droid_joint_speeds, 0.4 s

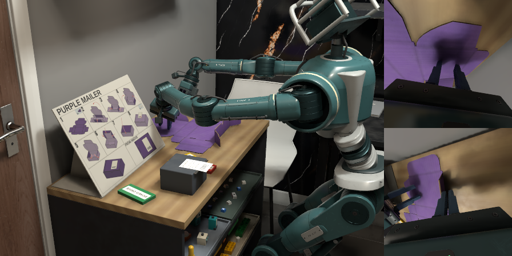R joints 83 3 -73 18 -84 73 -1, 689 -80 821, 17 45 -88, 23 -88 -41, 5. L joints 79 17 -80 51 -89 59 -57, 672 62 803, 30 -43 -85, 95 13 27, 30. Torso joints 270. Base. Camera -313 1514 1489, 47 -80 -37, -86 -51 -1

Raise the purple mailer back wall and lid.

[-0.20, 0.53, 0.23, 0.60, 0.22, -0.18, 0.34, 0.55, 0.07, 0.03, 0.01, 0.08, 0.00, 0.07, 0.07, 0.60, 0.000, 0.000, 0.000, 0.000]
